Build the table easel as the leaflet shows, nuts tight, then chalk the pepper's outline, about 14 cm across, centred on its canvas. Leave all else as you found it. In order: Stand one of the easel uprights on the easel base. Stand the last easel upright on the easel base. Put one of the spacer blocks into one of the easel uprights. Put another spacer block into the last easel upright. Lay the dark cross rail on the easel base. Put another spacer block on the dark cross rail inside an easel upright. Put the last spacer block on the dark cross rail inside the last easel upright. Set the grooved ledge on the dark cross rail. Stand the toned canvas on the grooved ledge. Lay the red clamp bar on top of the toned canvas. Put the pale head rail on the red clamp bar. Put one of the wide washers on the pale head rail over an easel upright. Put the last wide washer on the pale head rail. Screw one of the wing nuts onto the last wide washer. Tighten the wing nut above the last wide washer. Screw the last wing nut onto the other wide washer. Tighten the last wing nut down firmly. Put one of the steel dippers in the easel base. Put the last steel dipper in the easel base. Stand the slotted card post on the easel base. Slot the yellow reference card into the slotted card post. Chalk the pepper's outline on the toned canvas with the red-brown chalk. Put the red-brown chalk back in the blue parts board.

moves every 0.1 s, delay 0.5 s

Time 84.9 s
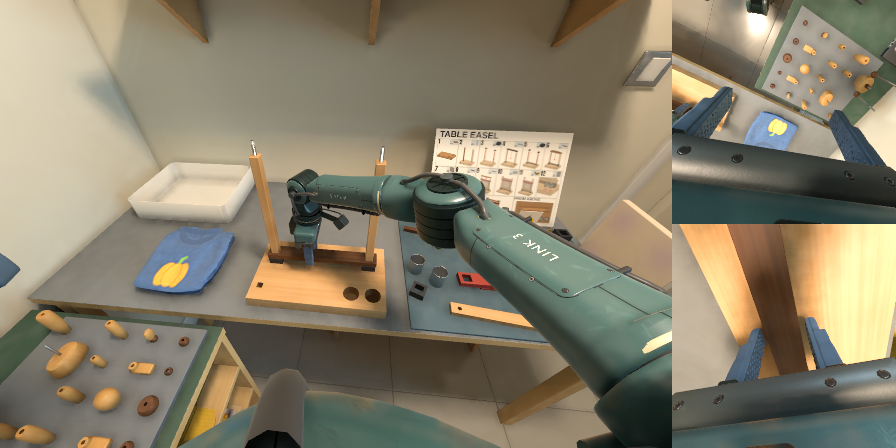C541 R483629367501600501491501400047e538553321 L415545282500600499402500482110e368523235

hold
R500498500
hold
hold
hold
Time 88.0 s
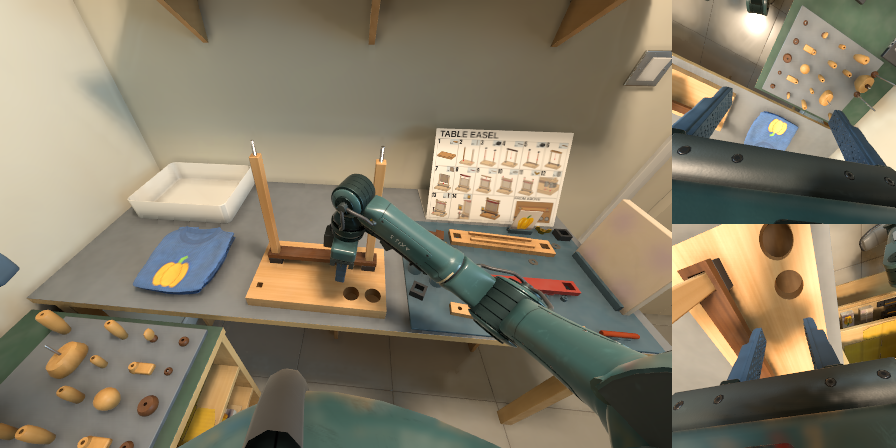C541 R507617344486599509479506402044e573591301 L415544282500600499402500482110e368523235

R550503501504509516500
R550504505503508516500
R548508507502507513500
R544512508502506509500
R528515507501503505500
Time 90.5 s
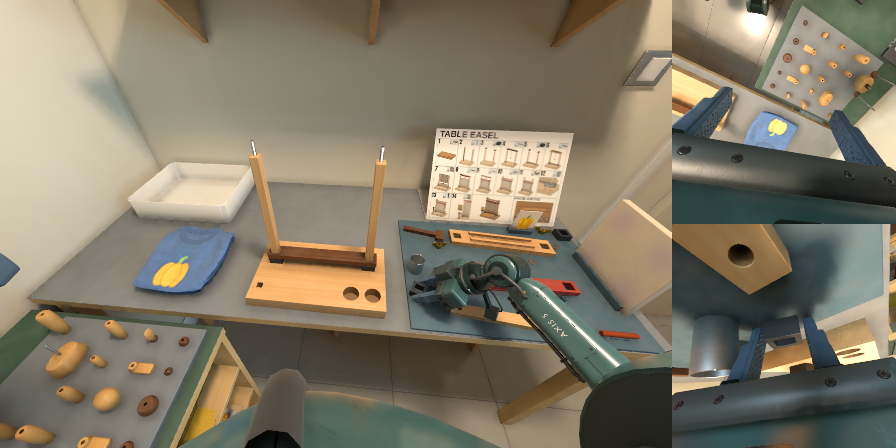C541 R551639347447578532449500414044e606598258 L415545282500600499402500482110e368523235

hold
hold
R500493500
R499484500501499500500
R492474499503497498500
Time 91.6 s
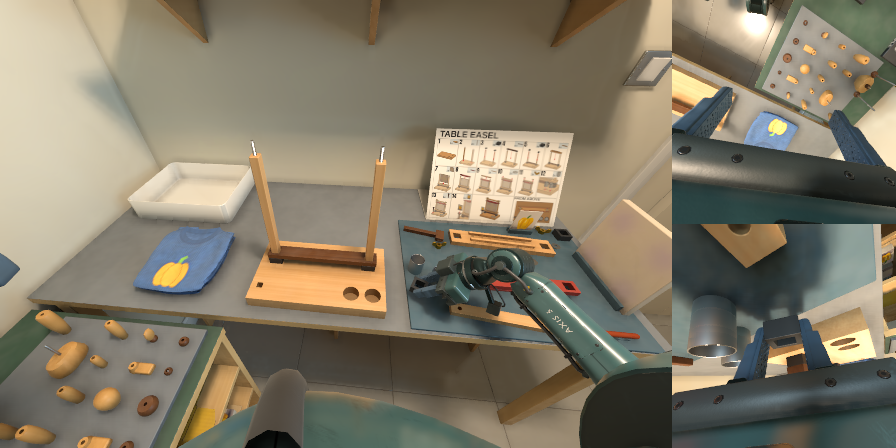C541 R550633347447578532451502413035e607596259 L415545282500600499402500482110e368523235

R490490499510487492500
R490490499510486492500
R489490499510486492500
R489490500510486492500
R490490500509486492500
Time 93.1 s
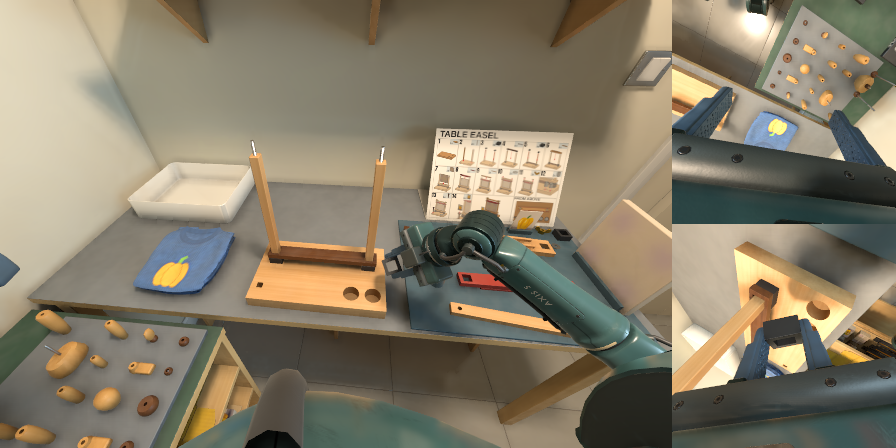C541 R530611345457581539533555423035e607589276 L415545282500600499402500482110e368523235

R489490500508486490500
R489490500508486490500
R490490501508486490500
R490490501507486491500
R489490500507486490500
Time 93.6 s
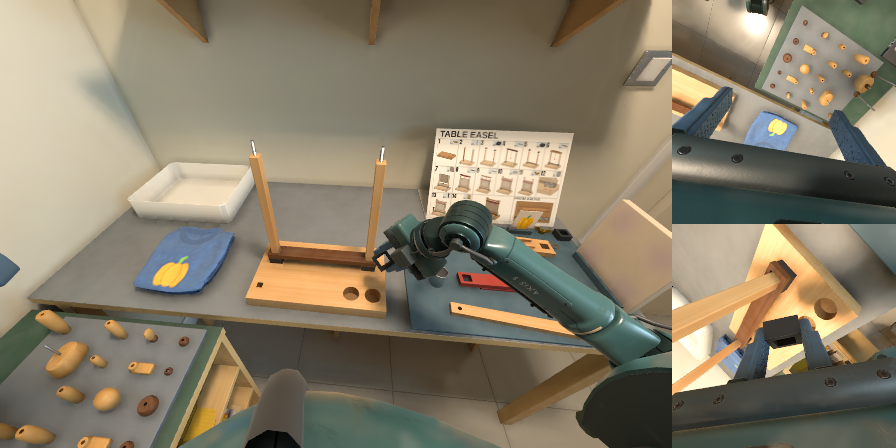C541 R524606344460582542560558445035e605587283 L415545282500600499402500482110e368523235

R489490500507486490500
R490490501507486490500
R490490501507485490500
R490490501507485490500
R490490502507486490500
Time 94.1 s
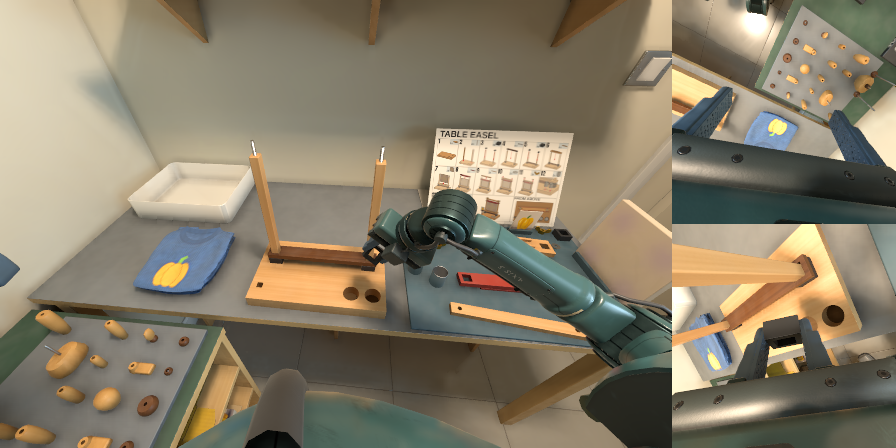C541 R518600345464582544582551472035e601585290 L415545282500600499402500482110e368523235

R489490502506486490500
R490490501506486489500
R490490501506486489500
R490489502506486490500
R490489503506486490500
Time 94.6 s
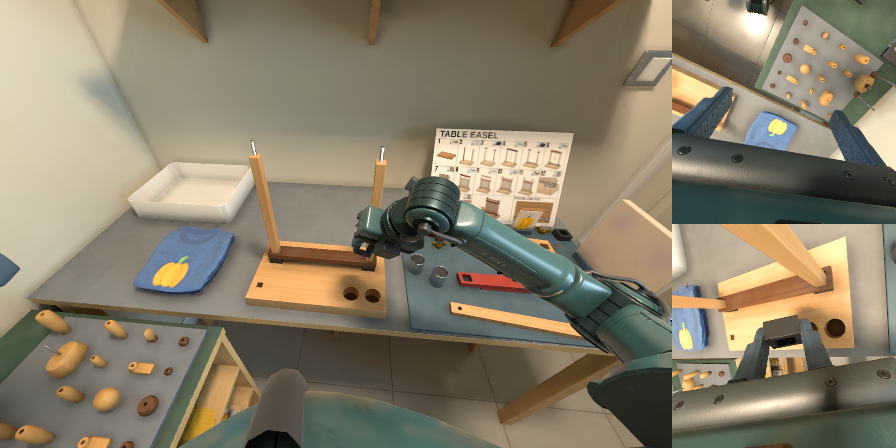C541 R513595345468582546594535503035e596581298 L415545282500600499402500482110e368523235

R490490502506485489500
R490490502506485489500
R490490502505487490500
R494494502503492494500
R498498501
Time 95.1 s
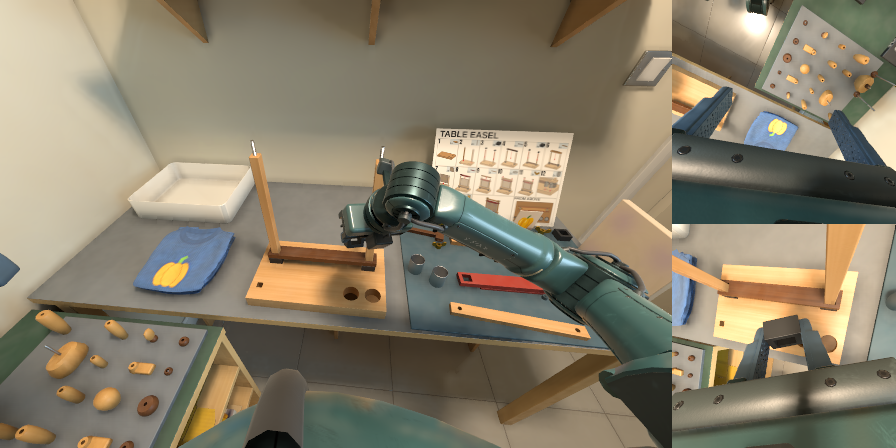C541 R507590346472583549594514531035e590576306 L415545282500600499402500482110e368523235

hold
hold
R496496501502494495500
R491492502504488490500
R489489503505486488500
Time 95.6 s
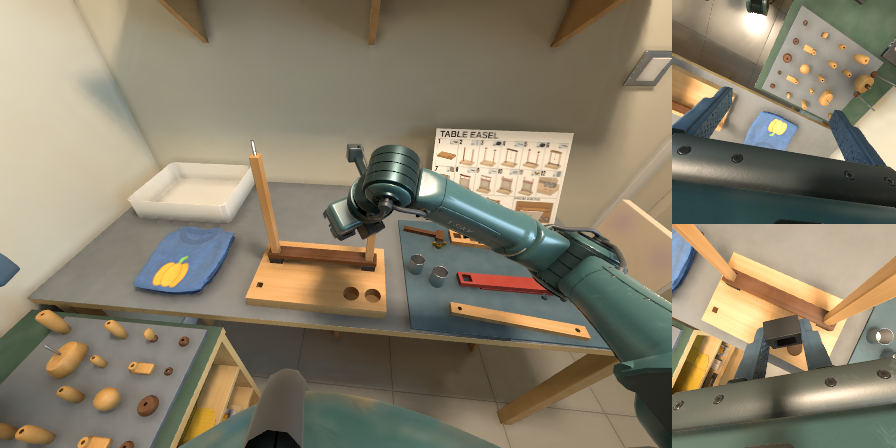C541 R503585347475583551585494552035e585570311 L415545282500600499402500482110e368523235

R490490503505486489500
R491490503505486489500
R490490504505486489500
R490490504504486488500
R490490503504485488500
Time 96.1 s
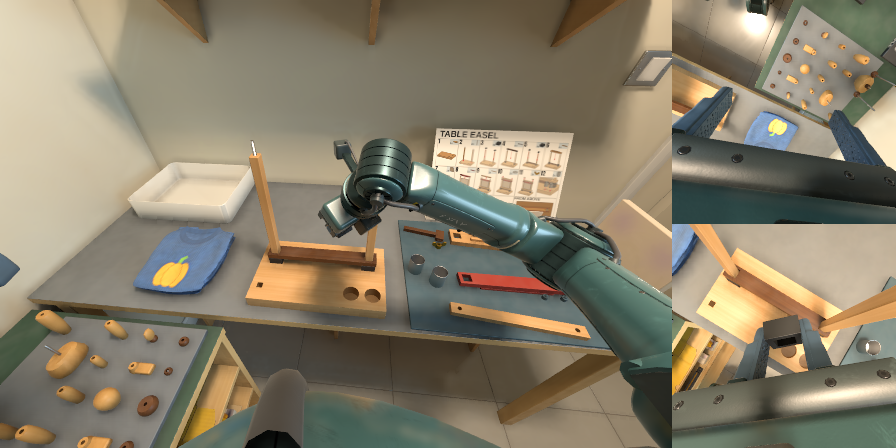C541 R500583347477583551577483561035e583568313 L415545282500600499402500482110e368523235

R490490503504485489500
R490489504504486489500
R490490504504486488500
R491490504504486488500
R491490504503486488500
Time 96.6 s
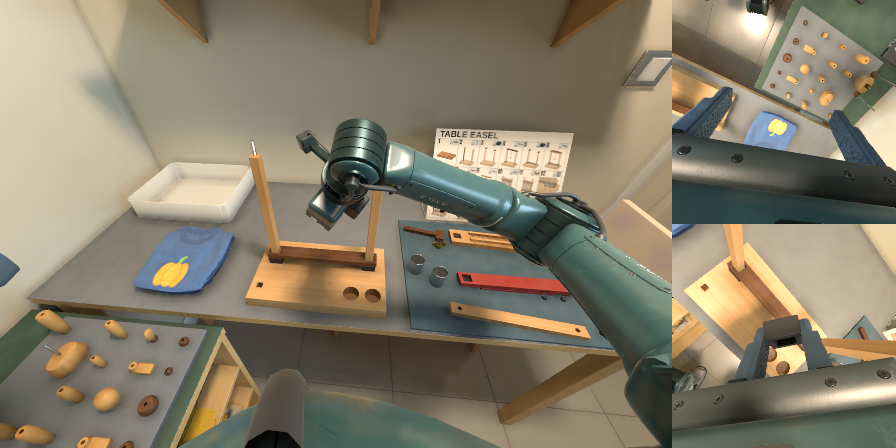C541 R494577349482583553550461577035e575559319 L415545282500600499402500482110e368523235

R491490505503486488500
R490490505503486488500
R490490505503486488500
R490490505503486488500
R491490505503486488500
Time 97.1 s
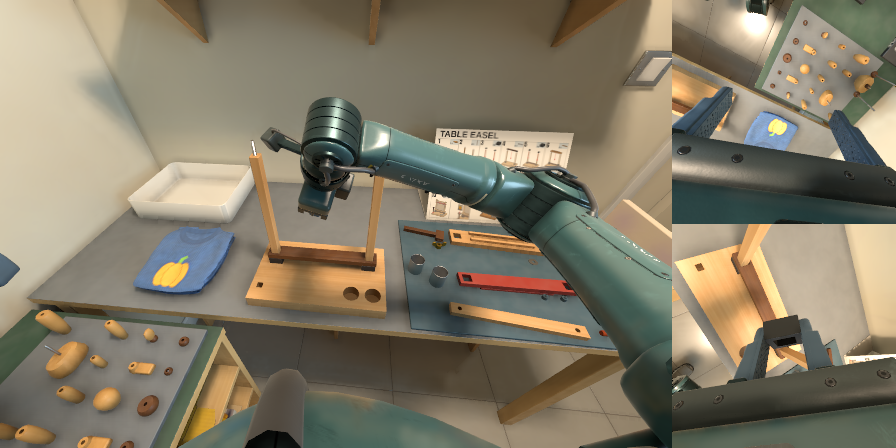C541 R490572351486582555521448583035e570552322 L415545282500600499402500482110e368523235

R491490505503486488500
R490490505502486488500
R490490505502486488500
R491490505502486488500
R491490506502486487500
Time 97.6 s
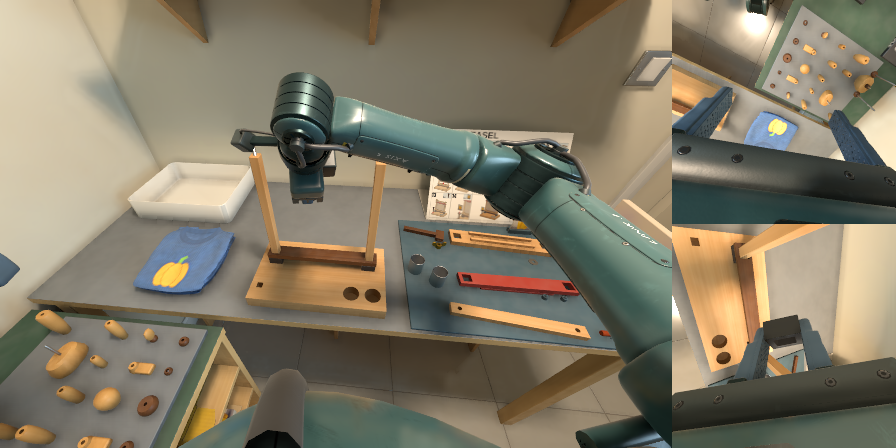C541 R484567354490582557486442580035e563544324 L415545282500600499402500482110e368523235

R491490506502486487500
R491490505502486488500
R490490505501486488500
R491490505501486487500
R490490505501486487500
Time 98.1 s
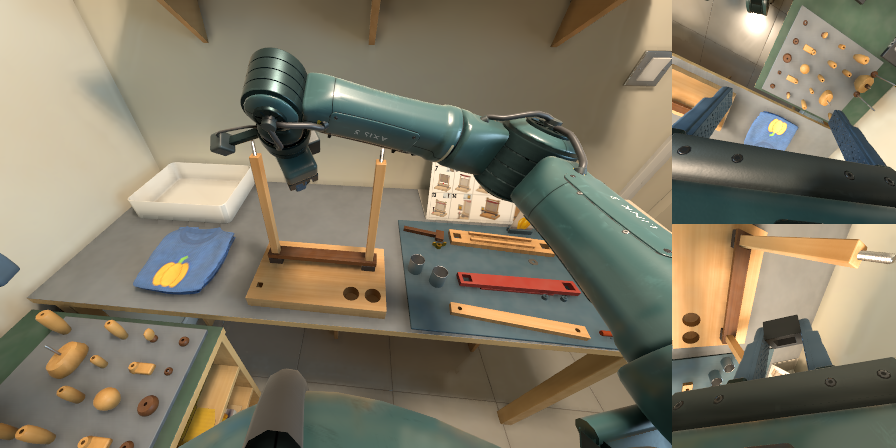C541 R479561357494581559453446570035e557536324 L415545282500600499402500482110e368523235

R491490506501486487500
R491491506501486487500
R491490505501486487500
R490489505501486487500
R489489506501486487500
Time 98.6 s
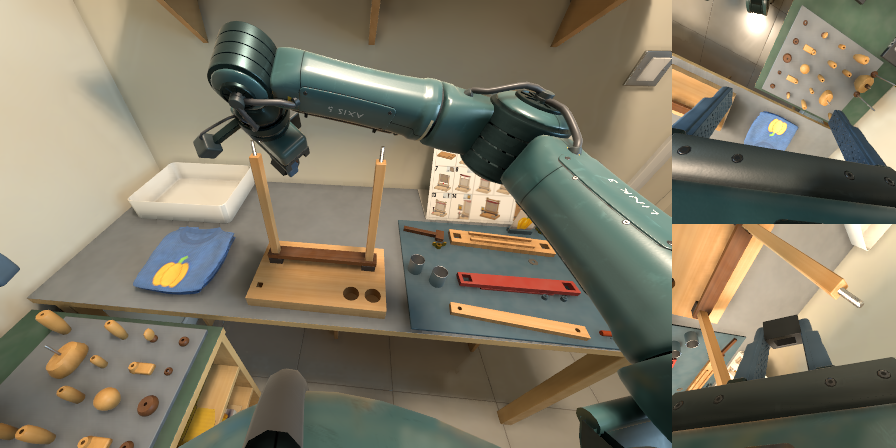C541 R474556360498580560425459552035e550529323 L415545282500600499402500482110e368523235

R488488507500487487500
R485485509500487487500
R482482510500488488500
R480486510500491492500
R482493510500495496500
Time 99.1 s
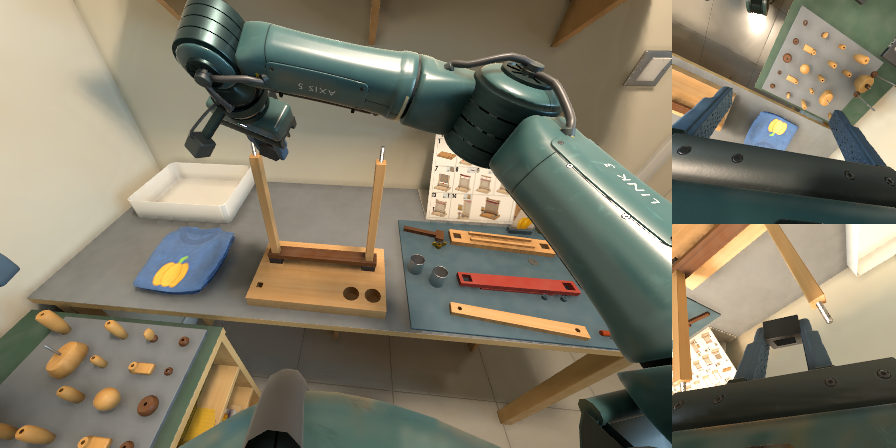C541 R469551363503579562407480530035e543522321 L415545282500600499402500482110e368523235

R489503507
R496509502
R500508500
hold
hold
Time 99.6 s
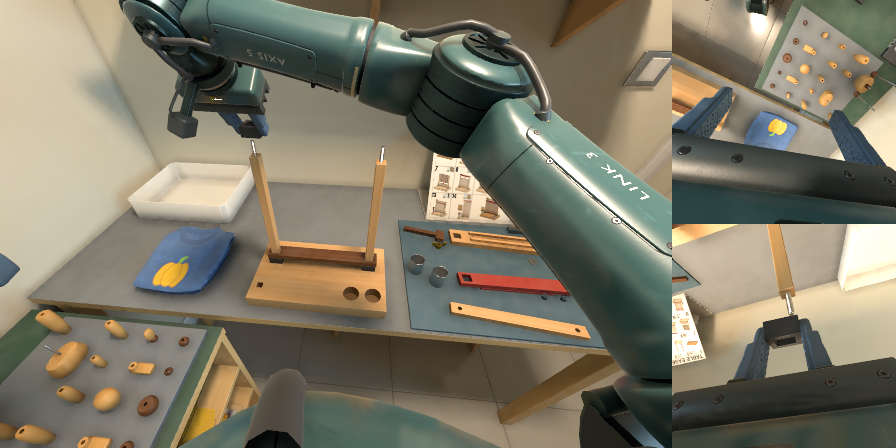C541 R460543368506578563401500511035e530516316 L415545282500600499402500482110e368523236

hold
R500505500
R500510500
R500515501
R500516501
R500514501
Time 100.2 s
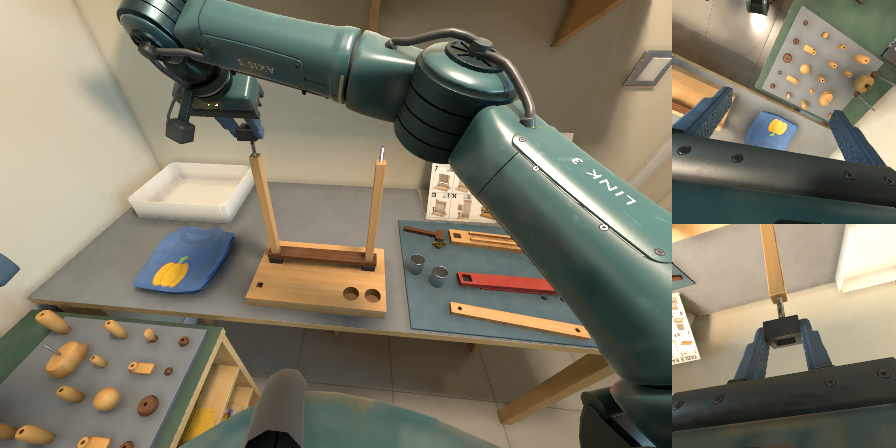C541 R458546369506577563400500510035e527517315 L415545282500600499402500482110e368523235

R500510501
R500505501
R500503500
R500503500
R500504500
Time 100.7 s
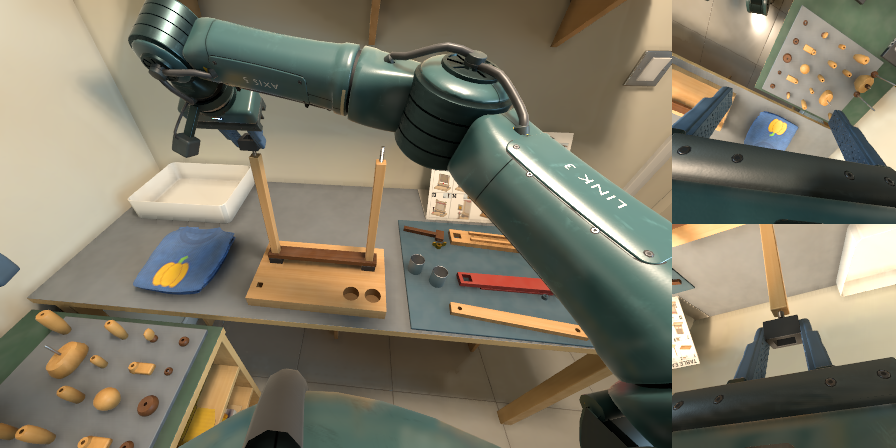C541 R458551369506578563400500510035e527520316 L415545282500600499402500482110e368523235

R500504500
R500504500
R500503500
hold
hold
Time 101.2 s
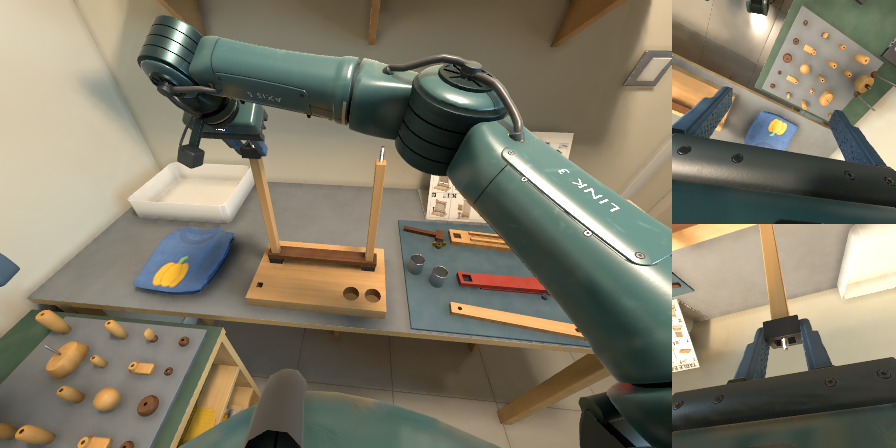C541 R458555370506578563400500510035e528522316 L415545282500600499402500482110e368523235

hold
R500509499
R500519499
R501528499
R501533499e503520505
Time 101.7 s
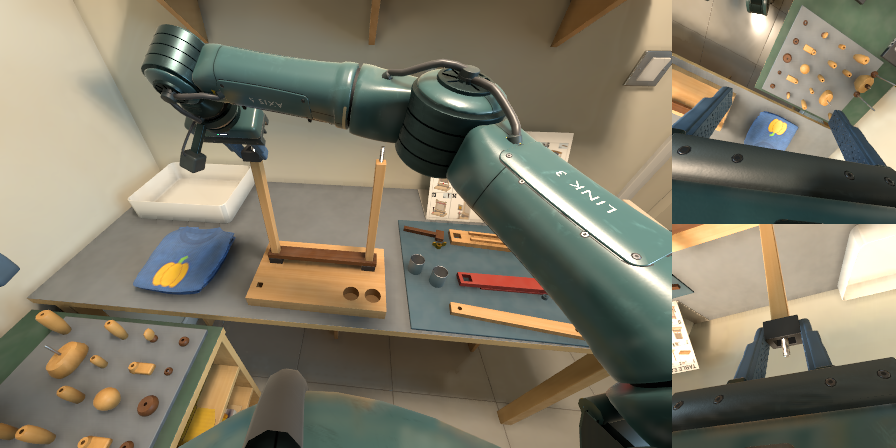C541 R458556370506578563400500510035e528522317 L415545282500600499402500482110e368523235

R500536499
R500537500
R500537500
R500536500
R500536500500499500500
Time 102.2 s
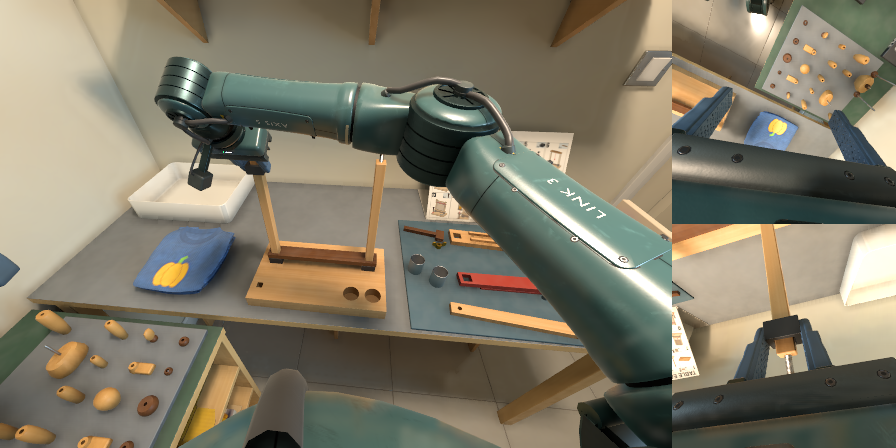C541 R459568369506578563400500510035e529528318 L415545282500600499402500482110e368523235

R500536500
R500535501
R500536500
R501536500
R500536500
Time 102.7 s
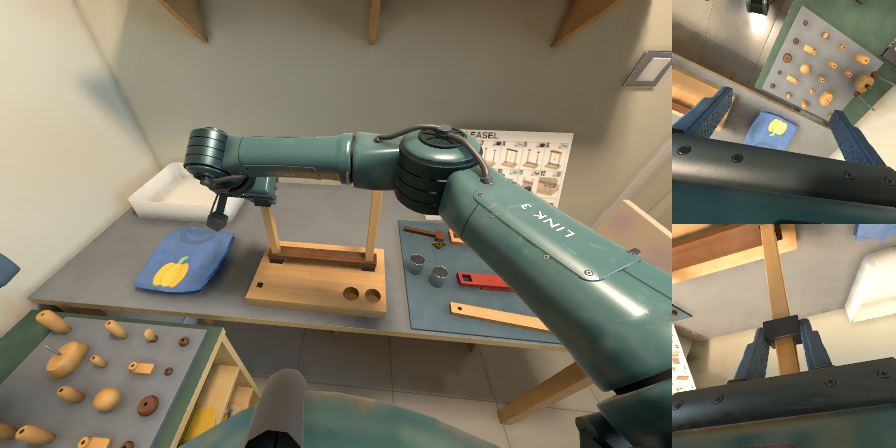C541 R458585369506578563400500509035e529537319 L415545282500600499402500482110e368523235

R500536500
R500536499
R500532500
R500528500
R500520500
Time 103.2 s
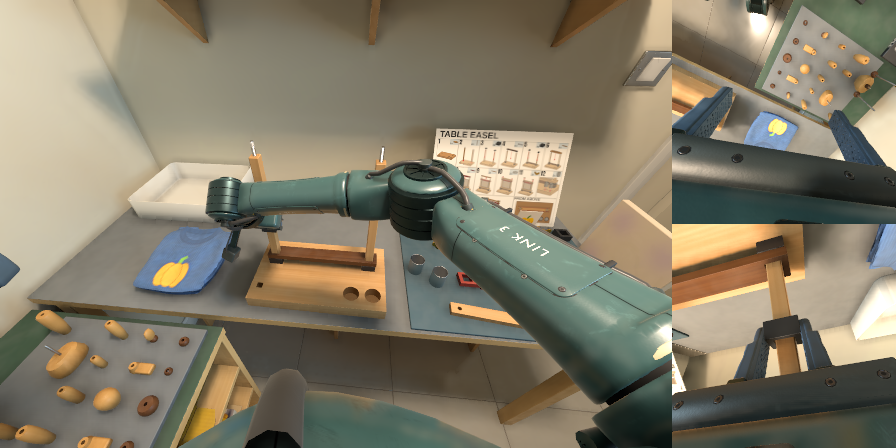C541 R459605369505578563400500508035e528547318 L415545282500600499402500482110e368523235

R500511500
R500505500
hold
hold
R500501500500500499512
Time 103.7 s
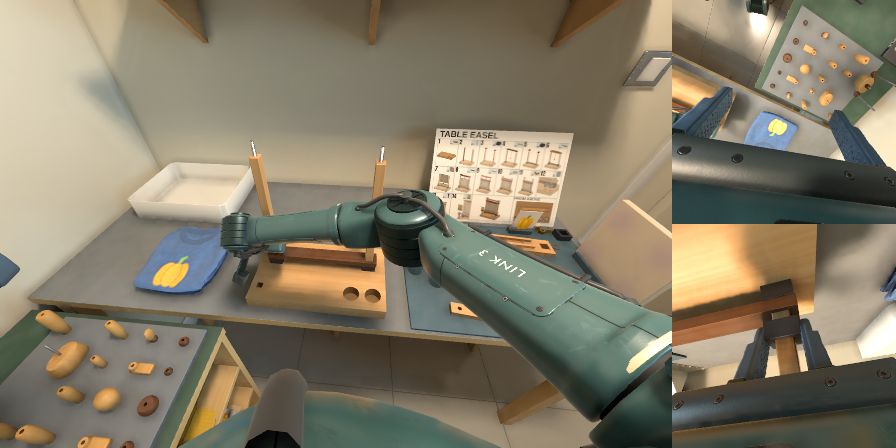C541 R458622369505578562400500508035e525556316 L415545282500600499402500482110e368523235

hold
hold
hold
hold
hold
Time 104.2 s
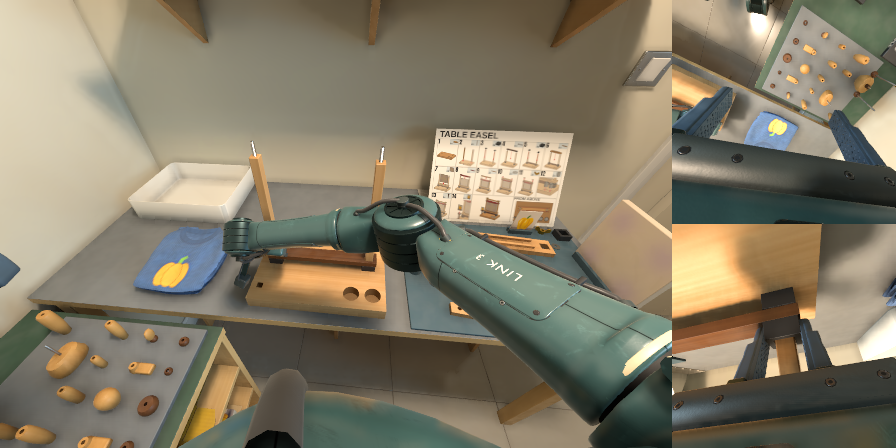C541 R458624369505578563400500508036e525558315 L415545282500600499402500482110e368523235

R500498499
R500495496
R499490492
R498485488e506494504
R499484488e506494504
R500487491e505495503
R499492494
R499497497
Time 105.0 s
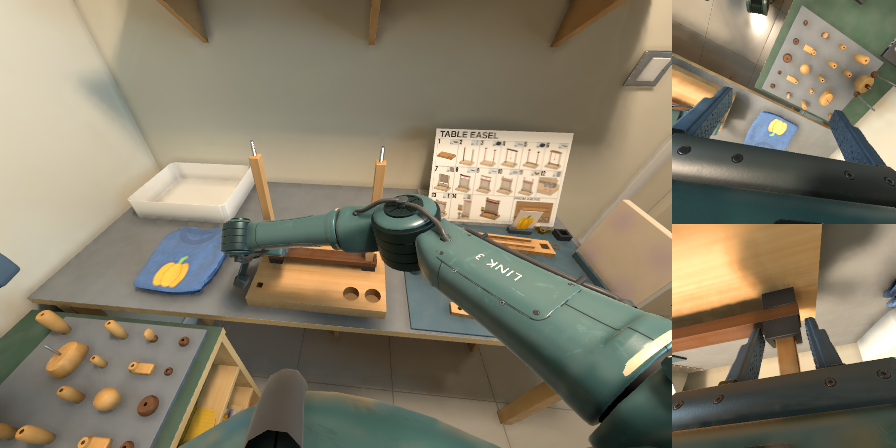C541 R458623369506578563400500508047e525557315 L415545282500600499402500482110e368523235

hold
R500500500
hold
R502497497
R505491493
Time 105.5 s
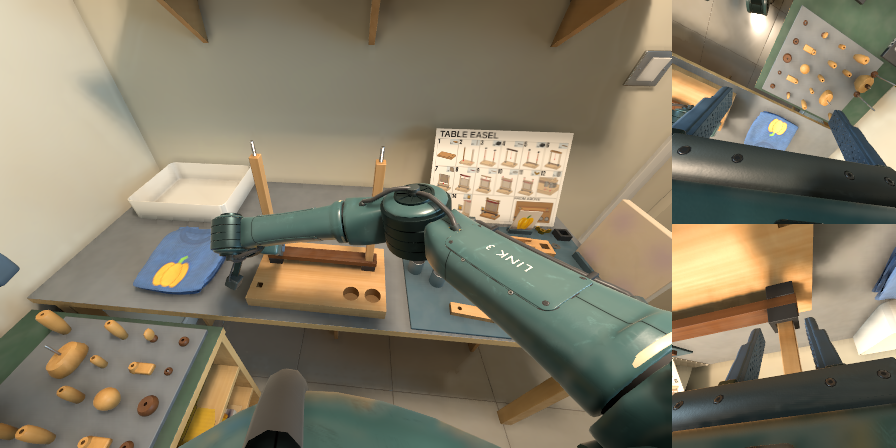C541 R458617363505578563400500508047e527554317 L415545282500600499402500482110e368523235

R516489491
R533492491499500501500
R546495492498500501500
R551496492497500501500
R551496492497500502500
R552496491497500502500
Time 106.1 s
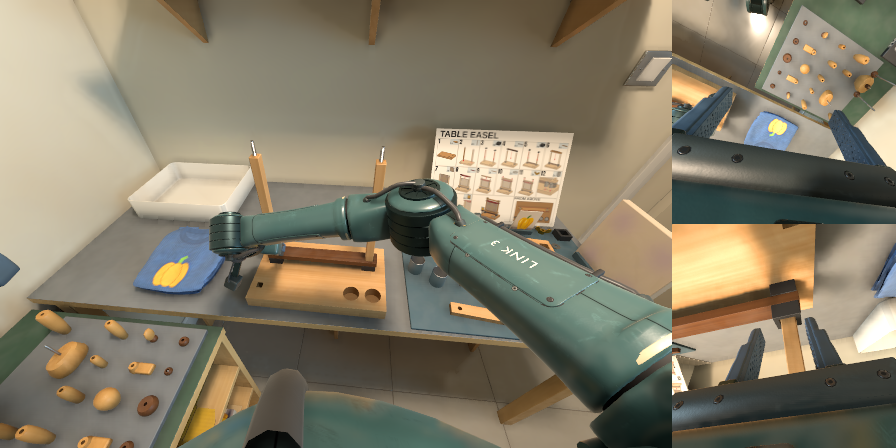C541 R460614361505578563400500508047e528553318 L415545282500600499402500482110e368523235

R552496492497501501500
R552496492497501501500
R551497493497500501500
R552496495497500502500
R551496497497500502500
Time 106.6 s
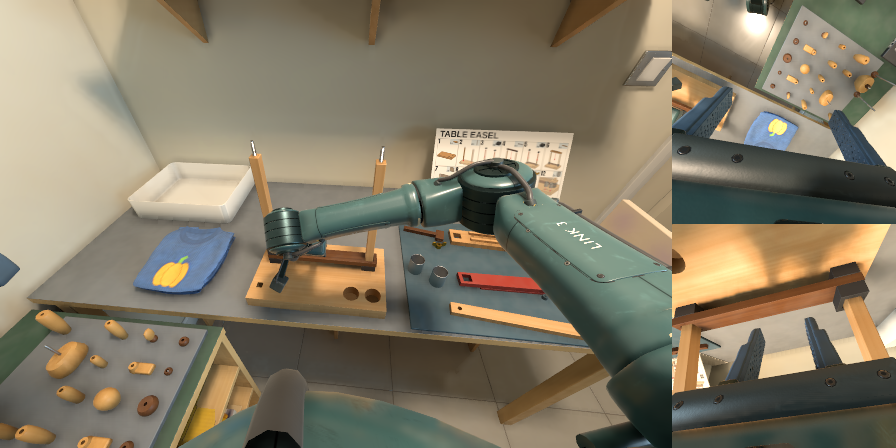C541 R484611356503580559400497508047e553549323 L415545282500600499402500482110e368523235

R551496498497500501500
R551496501497501501500
R552496505498501501500
R550496509498500502500
R549496514497500502500
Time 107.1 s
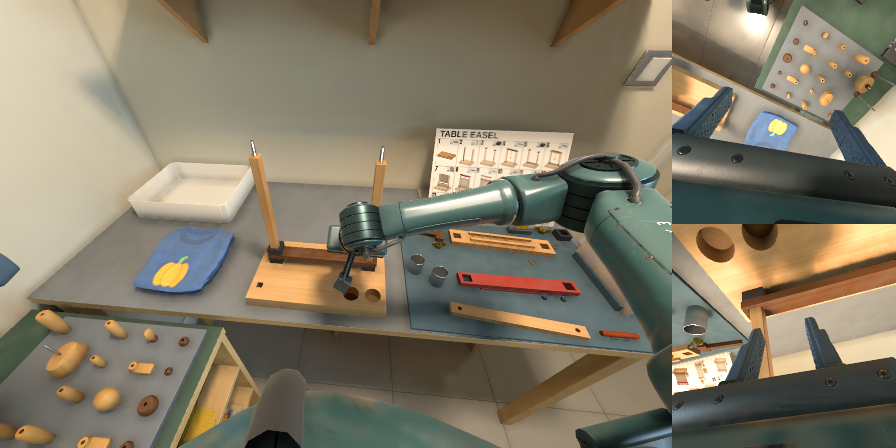C541 R512609353500584555400495508047e582545319 L415545282500600499402500482110e368523235

R546496519497500501500
R541496521498500501500
R532497519
R522498514
R512499508
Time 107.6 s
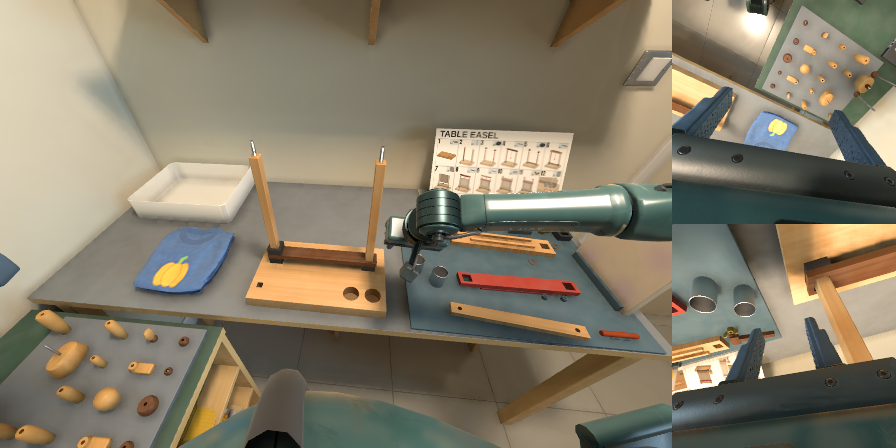C541 R540607355498586551401492509047e608542304 L415545282500600499402500482110e368523235

R505499503
R501500500
hold
hold
B500499500
